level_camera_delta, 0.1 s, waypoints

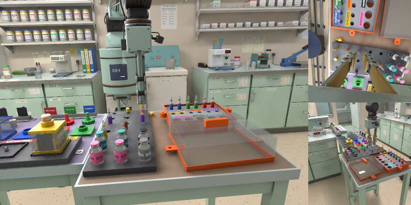R -52 182 694, 0 100 0, 8 0 -100, 27. Base. Camera 306, -1 29 96, 100 3 0

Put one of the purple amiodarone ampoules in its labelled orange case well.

R499546501500501500500 B500500500
